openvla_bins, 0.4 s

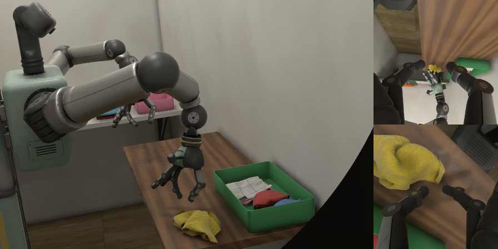R -4 208 1510, -11 99 11, -83 -15 53, 22, tips 0 -21 145, 23 100 132, 0 19 146, -23 101 130. L -163 -12 1885, 25 92 -30, 95 -17 26, 34, tips 0 27 145, 23 -102 129, 0 -25 147, -23 -102 129. Base. Camera 686, -9 -96 -27

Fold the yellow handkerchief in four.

127 133 131 121 163 138 45 128 127 129 128 128 127 128 130 129 128 129 128 128 128 128 128 128 128 69 128 128 128 128 128 128 128 128 128 128 128 128 128 128 128
